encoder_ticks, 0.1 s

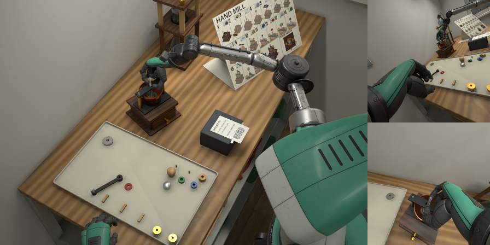R joints 119 77 -96 87 88 -58 46, 619 -432 1006, 18 39 -90, 90 -44 -1, 10, tips 17 29 108, 18 63 109, 7 45 63, -10 43 56, -22 42 51. L joints 66 47 -43 94 114 -57 -35, 564 85 968, 1 -55 -83, -41 76 -51, 16, tips 15 -32 124, 21 -62 125, 4 -62 125, -13 -63 122, -28 -65 109. Torso joints 179. Base. Camera 256 473 2004, 16 -61 -78, -97 -25 -1
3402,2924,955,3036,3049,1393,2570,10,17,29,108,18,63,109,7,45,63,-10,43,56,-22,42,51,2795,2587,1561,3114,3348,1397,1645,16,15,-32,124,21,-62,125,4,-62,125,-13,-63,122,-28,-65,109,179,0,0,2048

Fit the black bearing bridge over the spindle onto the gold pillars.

3406,2910,950,3040,3012,1368,2579,0,19,51,94,23,41,95,7,45,62,-11,43,56,-21,42,51,2794,2588,1561,3114,3348,1397,1644,16,15,-31,124,21,-62,125,4,-63,125,-13,-63,122,-28,-64,109,179,0,0,2048
